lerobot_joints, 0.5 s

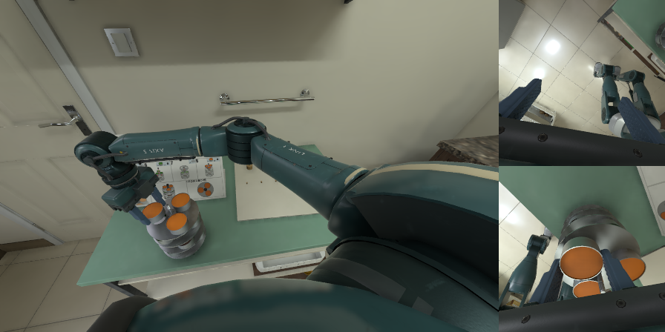R joints 82 1 -86 67 -94 99 26, 474 24 190, -14 -11 -98, 64 -77 -1, 54. L joints 22 135 0 107 138 -100 12, 277 401 502, 0 0 -100, 0 -100 0, 110. Torso joints 420. Base. Head -34 41. Camera 99 -48 596, 62 -42 -66, -56 -83 0
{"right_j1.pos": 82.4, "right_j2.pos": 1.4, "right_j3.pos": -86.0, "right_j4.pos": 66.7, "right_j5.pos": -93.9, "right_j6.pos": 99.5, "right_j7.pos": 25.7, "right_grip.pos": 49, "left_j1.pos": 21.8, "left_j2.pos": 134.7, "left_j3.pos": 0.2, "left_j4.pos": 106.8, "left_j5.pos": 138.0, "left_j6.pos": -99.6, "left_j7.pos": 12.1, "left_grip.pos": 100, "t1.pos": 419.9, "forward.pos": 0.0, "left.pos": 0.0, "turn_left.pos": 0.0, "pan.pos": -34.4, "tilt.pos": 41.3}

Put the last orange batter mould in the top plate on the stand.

{"right_j1.pos": 82.0, "right_j2.pos": 1.9, "right_j3.pos": -86.2, "right_j4.pos": 67.2, "right_j5.pos": -94.1, "right_j6.pos": 99.1, "right_j7.pos": 25.7, "right_grip.pos": 40, "left_j1.pos": 21.9, "left_j2.pos": 134.6, "left_j3.pos": 0.1, "left_j4.pos": 106.9, "left_j5.pos": 138.0, "left_j6.pos": -99.7, "left_j7.pos": 12.1, "left_grip.pos": 100, "t1.pos": 419.9, "forward.pos": 0.0, "left.pos": 0.0, "turn_left.pos": 0.0, "pan.pos": -34.3, "tilt.pos": 41.3}
